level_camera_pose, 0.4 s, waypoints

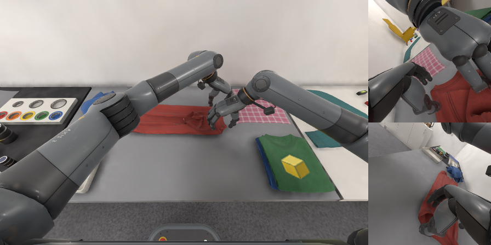R 154 469 378, 1 100 -1, -100 1 0, 55, tips 17 11 124, 27 82 125, 6 83 124, -16 82 121. L 161 464 500, 0 100 0, -100 0 0, 55, tips 16 -11 123, 27 -82 124, 6 -83 124, -16 -83 121. Base. Head 0 50. Camera 1298, 0 77 64, 100 0 0
R538617344501600499400501500055t500500500i500500500m500500500r500500500 L540616375500600500400500500055t500500500i500500500m500500500r500500500 B500500500 E500500

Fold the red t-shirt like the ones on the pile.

R536619344492600499400492500055m500499500 L543619375494600506400494500055
